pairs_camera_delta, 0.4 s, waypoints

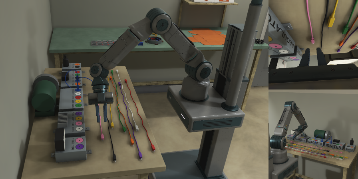R -146 135 1222, 8 98 -19, 98 -4 18, 19. Base. Camera 1580, 5 -88 -48

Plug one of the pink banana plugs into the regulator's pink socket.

position x=+2 y=+67 z=+0 rotation rx=+0.0 ry=-0.5 rz=-0.2 | base forward=+0 left=+0 turn_left=+0.0
